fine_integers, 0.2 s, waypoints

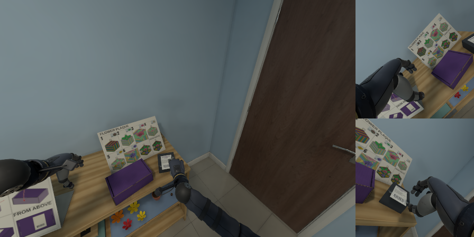R 597 -132 143, 61 -5 -79, 79 -6 61, 29, tips 15 25 124, 24 69 125, 6 69 125, -10 40 66, -21 39 60. L 528 259 326, 17 0 -99, -99 0 -17, 66, tips 15 -7 124, 23 -87 125, 7 -87 125, -10 -41 66, -21 -40 59. Base. Camera 137 -26 725, 84 -26 -48, -29 -96 0
59706,-13238,14332,18971,17640,5972,2923,1464,2487,12443,2391,6907,12520,594,6914,12511,-1004,4025,6614,-2098,3900,5960,52834,25890,32628,-21293,21329,-1807,6567,1493,-651,12449,2343,-8707,12505,653,-8729,12510,-1008,-4051,6562,-2133,-3953,5899,0,0,0

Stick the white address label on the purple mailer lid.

60584,-11700,12085,18635,17151,6457,3029,1468,2393,12455,2415,6907,12564,591,6948,12520,-1015,3977,6590,-2066,3902,5966,52824,25877,32665,-21291,21332,-1813,6610,1504,-647,12446,2320,-8765,12495,650,-8746,12512,-1016,-4050,6494,-2102,-3956,5902,1,0,0
